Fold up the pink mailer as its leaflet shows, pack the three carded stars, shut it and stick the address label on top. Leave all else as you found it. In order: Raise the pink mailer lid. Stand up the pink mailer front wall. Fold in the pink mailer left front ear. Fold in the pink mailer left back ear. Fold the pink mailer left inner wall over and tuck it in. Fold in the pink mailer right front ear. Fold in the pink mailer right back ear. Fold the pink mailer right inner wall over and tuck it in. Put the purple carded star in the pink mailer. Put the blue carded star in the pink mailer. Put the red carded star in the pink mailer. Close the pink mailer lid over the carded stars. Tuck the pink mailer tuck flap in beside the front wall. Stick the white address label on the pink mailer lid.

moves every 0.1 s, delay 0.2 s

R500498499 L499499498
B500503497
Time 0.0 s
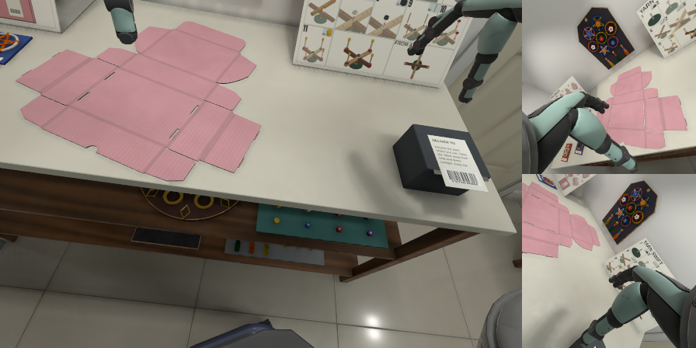C557 R565543323500600500468500595081t513490603i518589604m503590605e622506246 L477524305500600500532500405081t513510603i518411604m503410605e418484246 E480539

L499498499 B500511489
B501521479
L496498497 B502532469
R495497497 B503541460
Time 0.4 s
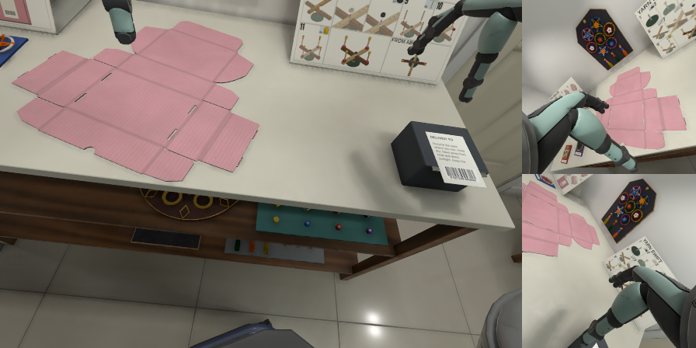C557 R565543323499600499468500595081t513490603i518589604m503590605e621506246 L476523305499600500532500405081t513510603i518411604m503410605e416484246 E480539

B504549451
B505555445
B505561440
B506564437
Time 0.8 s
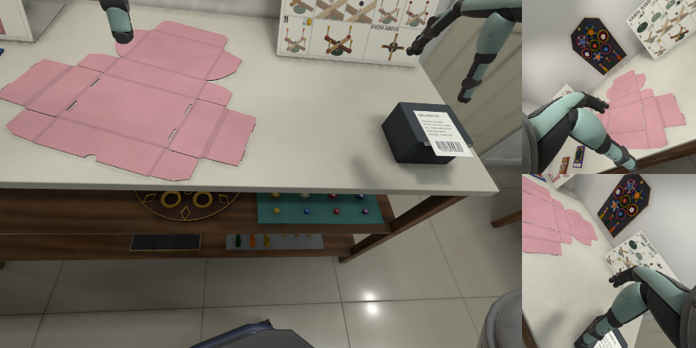C557 R565543323500600499468500595081t513490603i518589604m503590605e622506246 L476523305500600500532500405081t513510603i518411604m503410605e417485246 E480539

B506565435
B506564436
B506563438
B505559441
